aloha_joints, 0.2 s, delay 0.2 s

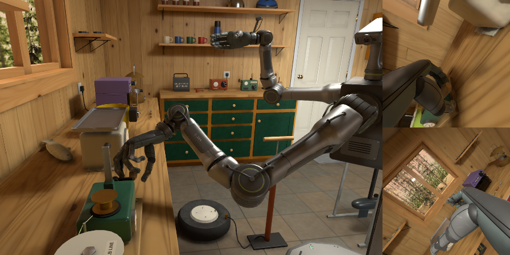R joints 79 15 97 47 -80 94, 705 46 1403, 7 99 -11, 100 -7 0, 114, tips 18 -13 147, 25 124 148, 5 125 149, -15 125 145, -33 123 122. L joints 31 56 93 0 -102 27, 618 746 948, -20 50 -84, -69 -68 -24, 51, tips 18 -21 148, 25 -90 149, 5 -90 149, -12 -46 126, -21 -39 86. Torso joints 619. Camera 30 1237 1330, 57 -77 -28, -81 -59 1
[0.534, 0.986, 1.621, 0.008, -1.777, 0.469, 0.45, 0.018, -0.021, 0.148, 0.025, -0.090, 0.149, 0.005, -0.090, 0.149, -0.012, -0.046, 0.126, -0.021, -0.039, 0.086, 1.379, 0.266, 1.697, 0.824, -1.388, 1.648, 1.00, 0.018, -0.013, 0.147, 0.025, 0.124, 0.148, 0.005, 0.125, 0.149, -0.015, 0.125, 0.145, -0.033, 0.123, 0.122, 0.619]

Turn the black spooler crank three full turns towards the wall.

[0.534, 0.986, 1.622, 0.008, -1.777, 0.469, 0.23, 0.018, -0.037, 0.148, 0.026, -0.081, 0.151, 0.005, -0.079, 0.150, -0.012, -0.046, 0.126, -0.021, -0.039, 0.086, 1.379, 0.266, 1.697, 0.824, -1.388, 1.648, 1.00, 0.018, -0.013, 0.147, 0.025, 0.124, 0.148, 0.005, 0.125, 0.149, -0.015, 0.125, 0.145, -0.033, 0.123, 0.122, 0.619]
